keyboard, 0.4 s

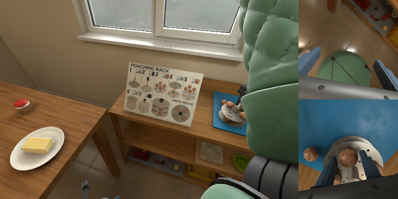R 526 546 532, 0 100 0, 41 0 -91, 47. L -200 747 132, 12 93 35, 97 -18 14, 110. Base. Camera 1439, 0 68 73, 100 0 0

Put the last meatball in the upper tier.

R> a15 r36 w38 q12 z9
